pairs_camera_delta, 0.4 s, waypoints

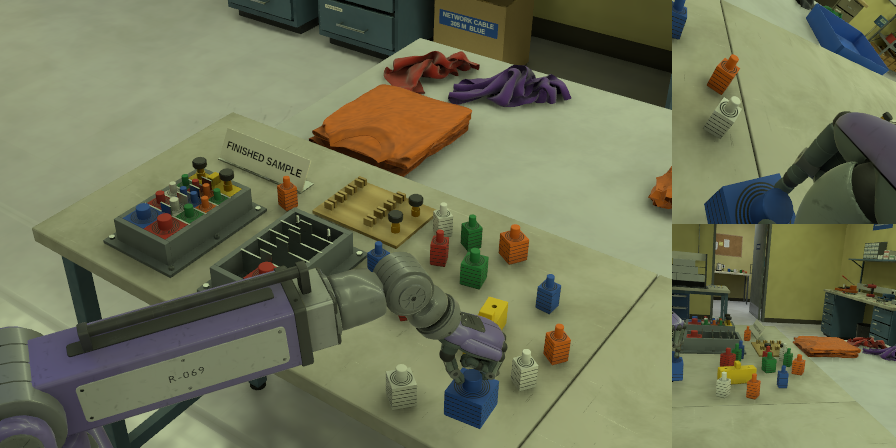R 200 218 1395, 3 81 58, 98 -13 13, 5, tips 15 28 122, 15 65 123, 7 32 75, -8 29 67, -16 31 58. Base. Camera 1115, -3 -82 -58

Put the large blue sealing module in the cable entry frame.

position x=-46 y=-67 z=+36 rotation rx=-0.1 ry=+0.8 rz=+0.5 grip=-5 thumb thumb_x=+1 thumb_y=+16 thumb_z=-5 index index_x=+2 index_y=-14 index_z=-4 middle middle_x=+0 middle_y=+0 middle_z=-3 ring ring_x=+0 ring_y=+0 ring_z=-4 little little_x=+0 little_y=+0 little_z=-1 | base forward=+0 left=+0 turn_left=+0.0
